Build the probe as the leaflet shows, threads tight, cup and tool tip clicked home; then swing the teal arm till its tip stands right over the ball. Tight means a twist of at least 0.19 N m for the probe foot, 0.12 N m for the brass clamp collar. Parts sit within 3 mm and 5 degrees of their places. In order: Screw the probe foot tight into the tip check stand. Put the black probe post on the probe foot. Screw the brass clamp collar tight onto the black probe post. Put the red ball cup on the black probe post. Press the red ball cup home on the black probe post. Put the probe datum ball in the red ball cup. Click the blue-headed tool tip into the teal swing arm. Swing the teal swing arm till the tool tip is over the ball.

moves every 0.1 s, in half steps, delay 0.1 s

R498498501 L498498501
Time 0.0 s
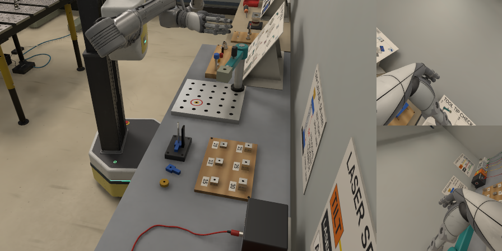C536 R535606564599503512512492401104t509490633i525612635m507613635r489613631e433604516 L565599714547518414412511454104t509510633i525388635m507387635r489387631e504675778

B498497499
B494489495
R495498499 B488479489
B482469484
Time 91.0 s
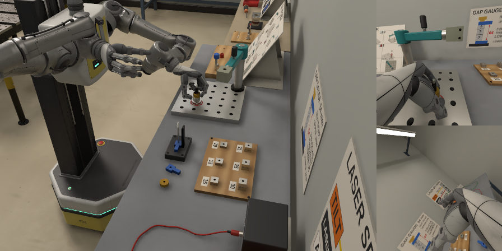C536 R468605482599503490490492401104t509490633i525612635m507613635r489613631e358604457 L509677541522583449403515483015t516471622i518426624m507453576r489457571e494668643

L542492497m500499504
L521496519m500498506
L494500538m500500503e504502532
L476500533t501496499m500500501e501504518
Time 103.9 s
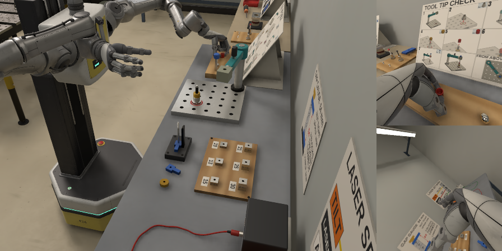C536 R468606482599503490490492401104t509490633i525612635m507613635r489613631e358604457 L544682648525586456413500451005t517466621i519436623m507453576r489457568e465637736

L498482500t501489497m500500497r500500497
L498466498500502500500t501489497m500500497r500499497
L496446494500506500500
L493432484500508500500t501489497m500500497r500499498
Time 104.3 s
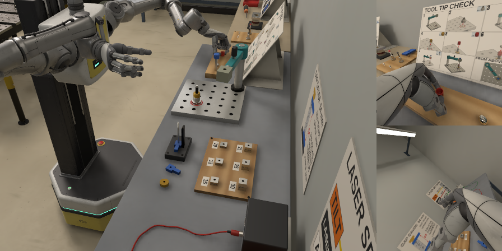C536 R468606482599503490490492401104t509490633i525612635m507613635r489613631e358604457 L544679648524586456412500452005t517466622i519436623m507453572r489456564e465635736

L490430473500510500500
L486438461500510500500t501489497m500499498r500499498
L483446451500512500500
L480452439500516500500
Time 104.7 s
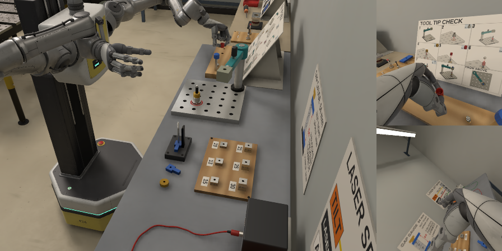C536 R468606482599503490490492401104t509490633i525612635m507613635r489613631e358604457 L542665642522586454409500458006t517466622i519436623m507453569r489455561e467629734

L477460426500518500500
L471466414500520500500e545492457
L470474406500522500500
L468480402500526500500
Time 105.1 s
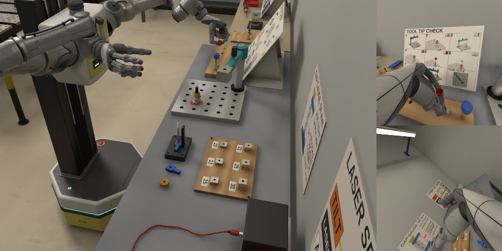C536 R468606482599503490490492401104t509490633i525612635m507613635r489613631e358604457 L537657627515586452405500469006t517466622i519436623m507452568r489454561e475628727

L468488400498526500500
L466494398498526500500
L466500398498526500500
L466502398498528500500e541510428
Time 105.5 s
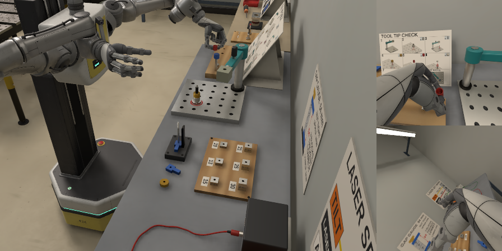C536 R468606482599503490490492401104t509490633i525612635m507613635r489613631e358604457 L530654604506586450401500488006t517466622i519436623m507452568r489454561e486630713

L466506400498528500500e541508428
Re502498500 L466508400500526500500e537512422
L466510400498524500500e533516420
L468514398498524500500
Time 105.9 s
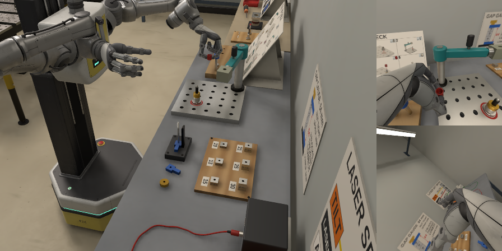C536 R468605482599503490490492401104t509490633i525612635m507613635r489613631e358603457 L523655582496587450400500508006t517466622i519436623m507452568r489454560e495631697

L468510400498522498500
L466512402498520500500
L468512406498516500500e515512415
L472510412498514500500e511506419
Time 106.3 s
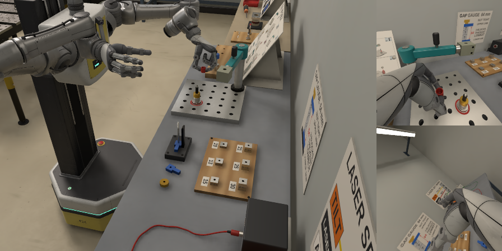C536 R468606482599503490490493401104t509490633i525612635m507613635r489613631e358604457 L516659560487587451403500524006t517466622i519436623m507452568r489454560e500635679

L478508434498510498500
L485504459
L493500484498502500500
hold
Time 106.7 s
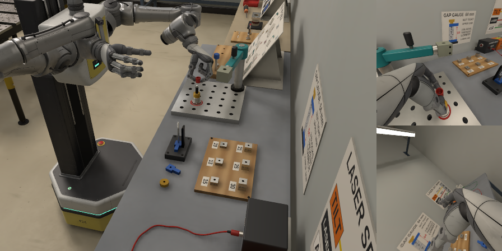C536 R468606481599503490490493401104t509490633i525612635m507613635r489613631e358604457 L511661544484587452405500532006t517466622i519436623m507452568r489454560e502636665

hold
hold
hold
hold
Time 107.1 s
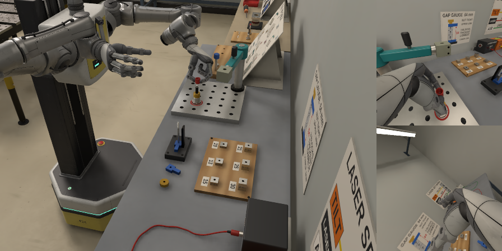C536 R468606482599503490490492401104t509490633i525612635m507613635r489613631e358604457 L511661544484586452405500532006t517466622i519436623m507452568r489454560e502636664

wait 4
L500498504
hold
hold
hold
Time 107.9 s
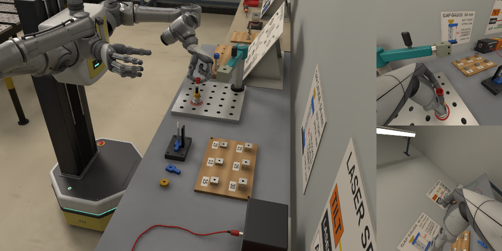C536 R468606482599503490490492401104t509490633i525612635m507613635r489613631e358604457 L511661544484586452405500532006t517466622i519436623m507452568r489454560e502636665

L498502502
L498506502496500500500
L498510502494500500500
L498510502494500498500
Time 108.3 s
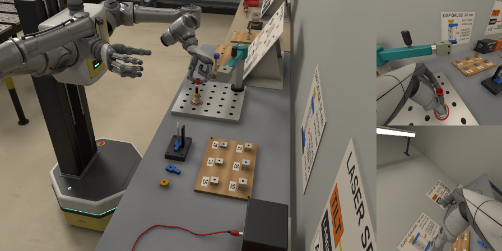C536 R468606482599503490490492401104t509490633i525612635m507613635r489613631e358604457 L511662544484585451405501532006t517466622i519436623m507452568r489454560e502638665

L496510502
L496510502
L498508502
L500510502
